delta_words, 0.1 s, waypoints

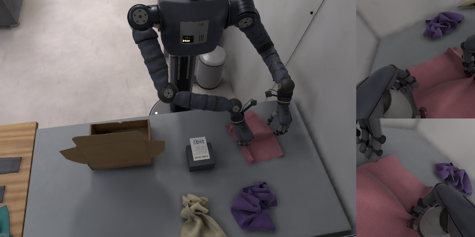R 369 1179 546, 13 99 -1, 46 -7 -88, 0, tips 15 36 125, 22 50 125, 4 51 125, -13 47 122, -28 49 109. L 501 1138 600, -24 97 -11, -29 4 96, 41, tips 16 -22 124, 21 -77 125, 4 -79 125, -13 -81 122, -28 -83 110. Base. Camera 1196, 2 87 49, 100 -3 0

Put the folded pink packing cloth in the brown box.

R left 1 down 1 near 1 tipnear 1 ccw 2 tipright 6t505536482i496480490m500491495r500499499l500500500 L left 2 down 8 near 2 tipaway 2 ccw 1 tipright 3 open 12t500510501i500497500m500498500r500500500l500500500 B500500500
